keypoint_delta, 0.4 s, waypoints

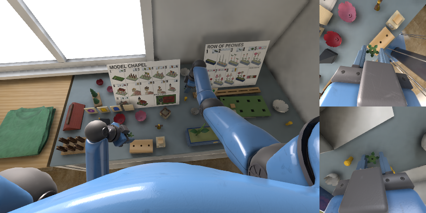R 193 784 583, -14 99 2, 16 0 99, 37. L -153 663 201, 29 93 20, 57 0 -82, 39. Base. Camera 817, 0 87 49, 100 0 0

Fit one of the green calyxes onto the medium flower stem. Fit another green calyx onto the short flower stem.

R500405500506500536494500463 L500406500494499509506499493 B500500500
